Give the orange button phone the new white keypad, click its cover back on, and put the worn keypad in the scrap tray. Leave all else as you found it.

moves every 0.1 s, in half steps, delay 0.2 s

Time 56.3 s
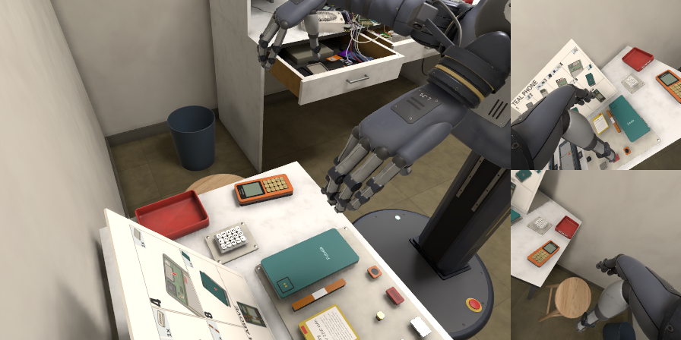C544 R525580418500600500406500466096t515488623i521606624m504606625r487607622l472604602e550562502 L541579327500600500594500534096t515512623i521394624m504394625r487393622l472396602e612559276

hold
B505500500
B516500500
B526500500
B526500500
B515500500
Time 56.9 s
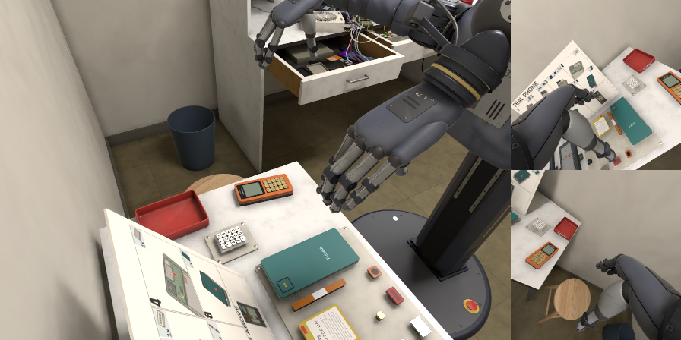C544 R520579417500600500406500466096t515488623i521606624m504606625r487607622l472604602e545562500 L536578325500600500594500534096t515512623i521394624m504394625r487393622l472396602e606559274

hold
hold
hold
hold
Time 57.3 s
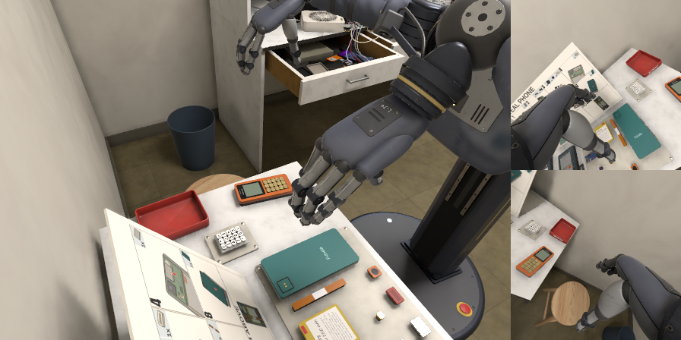C544 R516580415500600500406500466096t515488623i521606624m504606625r487607622l472604602e541562498 L532578324500600500594500534096t515512623i521394624m504394625r487393622l472396602e603559273

hold
hold
hold
hold
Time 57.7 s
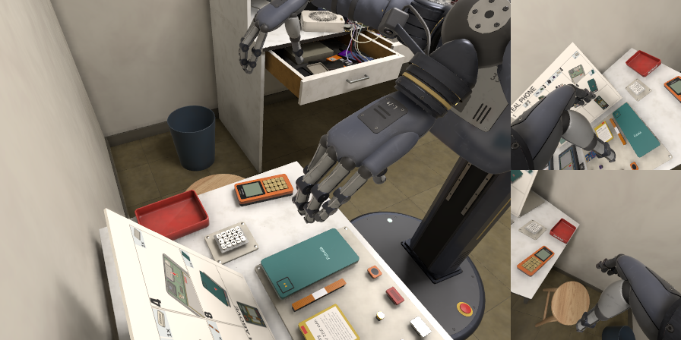C544 R515580415500600500406500466096t515488623i521606624m504606625r487607622l472604602e541562498 L531579323500600500594500534096t515512623i521394624m504394625r487393622l472396602e603559273

hold
hold
hold
Li501500500m501500500r500516501l500505502
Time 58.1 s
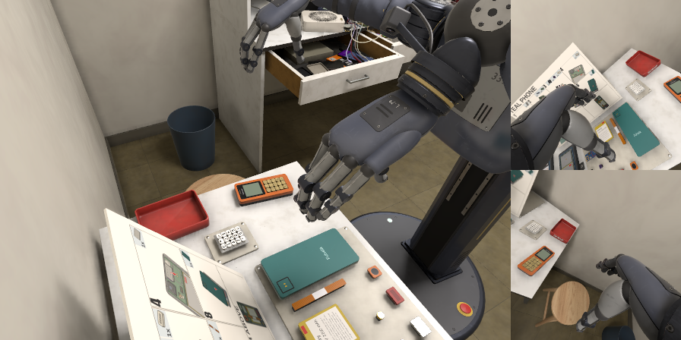C544 R515580415500600500406500466096t515488623i521606624m504606625r487607622l472604602e541562498 L531579323500600500594500534096t515512623i521394624m504394625r487393622l472396602e603559273

Li502500500r500544493l502529507
Li502500500m502500500r502562465l506558491
Lr503547448l507558463
Lr502518458l505531455
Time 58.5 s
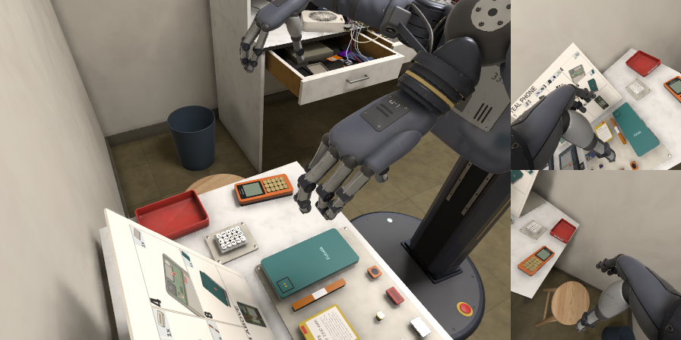C544 R515580415500600500406500466096t515488623i521606624m504606625r487607622l472604602e541562498 L532579324500600500594500534096t515512623i523395624m505394625r488440611l474429608e603559273

Lr501503482l501507471
Ll500499488
Lr500500498
Rt511507502i500505498m500502500 Lr500499496l500499496
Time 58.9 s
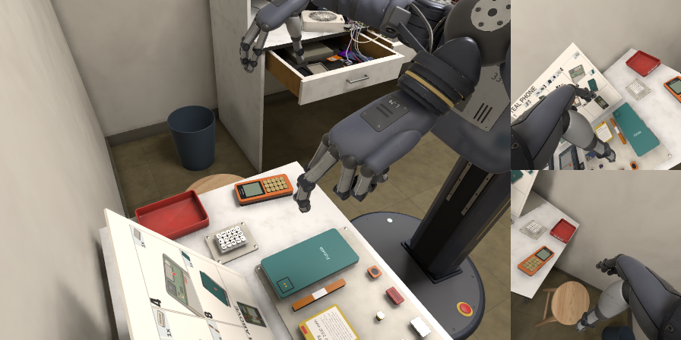C544 R515580415500600500406500466096t515488623i521606624m504606625r487607622l472604602e541562498 L532579324500600500594500534096t515512623i523394624m506394625r490460571l479462563e603559273

Rt543533499i502515493m500510498r500506498l499501499 Ll500500498
Rt559563483i504530481m500524494r498514495l496506496 Lr500500498l500500499
Rt544584463i505528479m500538483r496527485l492513490
Rt499585453i504523479m501534480r496529480l491515487
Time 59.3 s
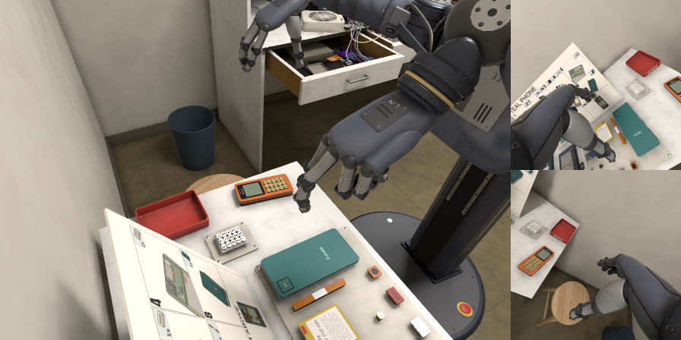C544 R515580415500600500406500466087t558518622i523622616m504618623r487613620l471604602e541562498 L532579324500600500594500534096t515512623i523394624m506394625r490459567l479461560e603559273

Rt482554468i502510489m501516488l492512488
Rt483522487i500503496m500507493r499508493
Rt494503499i498495506m500499501r499503498
Rt496491507i492470521m499470517r500488510l499500499
